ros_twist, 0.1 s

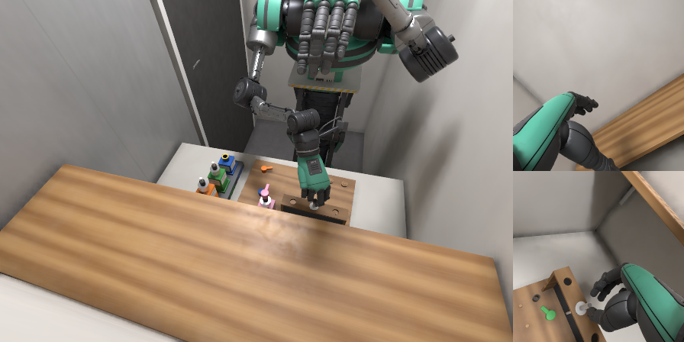R 563 51 223, 0 0 -100, 87 50 0, 16, tips 15 32 125, 24 62 125, 6 62 125, -10 40 66, -22 39 60. L 582 1 624, 50 0 -87, -87 0 -50, 96, tips 15 12 123, 21 -106 124, 4 -106 125, -13 -107 122, -28 -104 102. Base. Camera 980 46 855, -57 -23 -78, -28 96 -8

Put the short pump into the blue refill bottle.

right_twist: {linear: {x: 0.000, y: 0.000, z: -0.032}, angular: {x: 0.00, y: 0.00, z: 0.00}}
right_gripper: {position: 0.016}
right_thumb: {thumb_x: 0.000, thumb_y: 0.000, thumb_z: 0.000}
right_index: {index_x: 0.000, index_y: 0.000, index_z: 0.000}
right_middle: {middle_x: 0.000, middle_y: 0.000, middle_z: 0.000}
right_ring: {ring_x: 0.000, ring_y: 0.000, ring_z: 0.000}
right_little: {little_x: 0.000, little_y: 0.000, little_z: 0.000}
left_twist: {linear: {x: 0.000, y: 0.000, z: 0.000}, angular: {x: 0.00, y: 0.00, z: 0.00}}
left_gripper: {position: 0.096}
left_thumb: {thumb_x: 0.000, thumb_y: 0.000, thumb_z: 0.000}
left_index: {index_x: 0.000, index_y: 0.000, index_z: 0.000}
left_middle: {middle_x: 0.000, middle_y: 0.000, middle_z: 0.000}
left_ring: {ring_x: 0.000, ring_y: 0.000, ring_z: 0.000}
left_little: {little_x: 0.000, little_y: 0.000, little_z: 0.000}
cmd_vel: {linear: {x: 0.000, y: 0.000}, angular: {z: 0.00}}
